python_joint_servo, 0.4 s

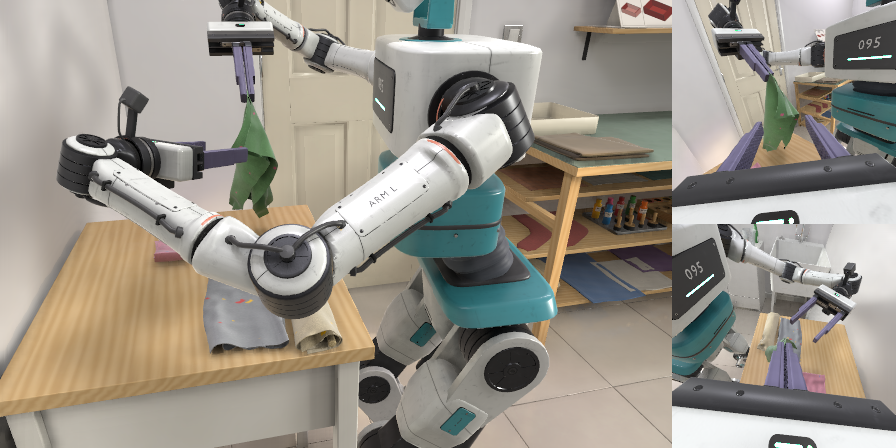R joints 94 60 -67 106 -44 80 -44, 384 -115 1111, -11 76 -64, 99 14 0, 2. L joints 61 28 -47 76 136 -91 -72, 425 13 1036, -50 -85 -18, -86 51 0, 78. Torso joints 304. Base. Camera 291 841 1270, -7 -91 -41, -100 8 0
right.servo_j([1.640, 1.050, -1.164, 1.856, -0.760, 1.389, -0.776])
right.gripper.move(0.002)
left.servo_j([1.060, 0.491, -0.826, 1.327, 2.376, -1.589, -1.259])
left.gripper.move(0.078)
torso.move(0.304)
base.move(0.000, 0.000, 0.000)

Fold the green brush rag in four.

right.servo_j([1.639, 1.051, -1.163, 1.855, -0.759, 1.389, -0.779])
right.gripper.move(0.000)
left.servo_j([1.086, 0.400, -0.844, 1.259, 2.360, -1.614, -1.272])
